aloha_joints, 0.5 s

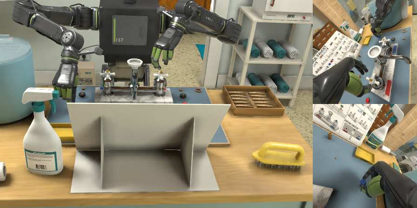R joints 113 44 -112 96 -109 65 -108, 585 -223 51, 2 4 -100, 97 -23 1, 4, tips 15 33 124, 16 62 125, 7 44 65, -10 41 57, -21 40 52. L joints 97 41 -66 100 90 -81 18, 492 107 168, 0 0 -100, -73 69 -1, 36, tips 15 -21 124, 24 -72 125, 6 -72 125, -10 -40 66, -21 -39 59. Torso joints 281. Base. Camera 1774 -72 744, -86 11 -50, 9 99 7
[1.698, 0.717, -1.160, 1.750, 1.562, -1.415, 0.311, 0.38, 0.015, -0.021, 0.124, 0.024, -0.072, 0.125, 0.006, -0.072, 0.125, -0.010, -0.040, 0.066, -0.021, -0.039, 0.059, 1.974, 0.763, -1.957, 1.676, -1.900, 1.139, -1.880, 0.05, 0.015, 0.033, 0.124, 0.016, 0.062, 0.125, 0.007, 0.044, 0.065, -0.010, 0.041, 0.057, -0.021, 0.040, 0.052, 0.281, 0.000, 0.000, 0.000]

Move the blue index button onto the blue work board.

[1.698, 0.716, -1.160, 1.749, 1.562, -1.415, 0.310, 0.38, 0.015, -0.021, 0.124, 0.024, -0.072, 0.125, 0.006, -0.073, 0.125, -0.010, -0.040, 0.066, -0.022, -0.039, 0.059, 1.888, 0.953, -1.891, 1.853, -1.958, 0.922, -1.683, 0.00, 0.016, 0.044, 0.121, 0.017, 0.052, 0.122, 0.007, 0.045, 0.063, -0.011, 0.042, 0.056, -0.022, 0.042, 0.051, 0.281, 0.000, 0.000, 0.000]
